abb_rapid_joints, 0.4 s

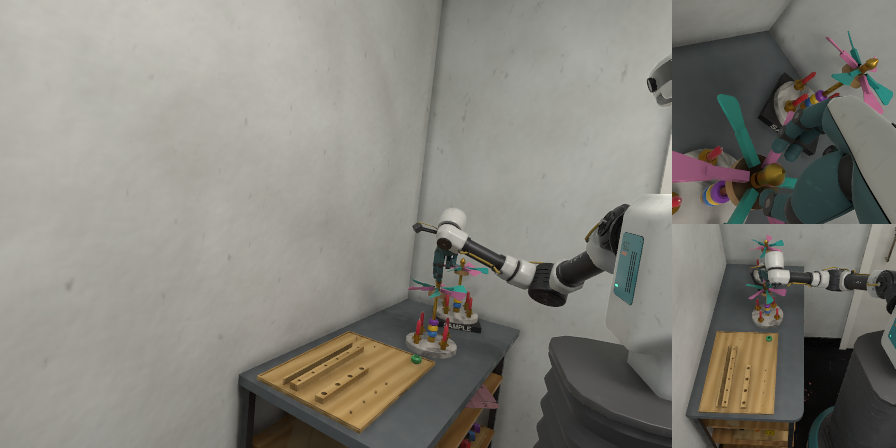R joints 16 53 101 16 -109 76, 400 -582 247, -2 -1 -100, 15 -99 1, 34, tips 15 22 125, 24 71 125, 7 72 125, -10 41 65, -22 40 58. Torso joints 457. Base. Camera 319 748 545, 32 -94 -12, -94 -34 9
MoveAbsJ [16.0,53.4,100.8,16.4,-109.0,75.8], vmax, fine, tool0;
g_MoveTo 34.3;
Set_thumb [15.2,22.2,124.7];
Set_index [23.9,71.4,125.1];
Set_middle [6.6,71.7,125.3];
Set_ring [-9.6,40.5,65.5];
Set_little [-21.7,39.5,58.4];
Set_torso [456.7];
Set_base [0.0,0.0,0.0];

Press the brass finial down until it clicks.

MoveAbsJ [17.2,57.6,99.3,21.4,-107.4,76.3], vmax, fine, tool0;
Set_thumb [15.4,22.3,124.7];
Set_index [23.9,72.1,125.1];
Set_middle [6.6,71.6,125.3];
Set_ring [-9.7,40.1,65.5];
Set_little [-20.7,39.6,59.2];
